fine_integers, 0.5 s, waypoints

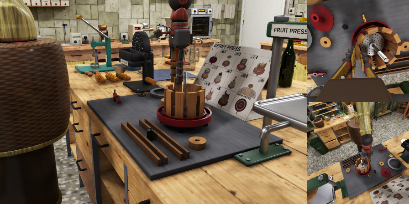R 547 -254 998, 0 0 -100, -31 -95 0, 11. Base. Camera -98 -1048 1234, 53 79 -31, 83 -56 0
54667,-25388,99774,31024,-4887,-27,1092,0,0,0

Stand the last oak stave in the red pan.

54674,-25375,98805,30935,-4871,-168,7,-5,-10,0
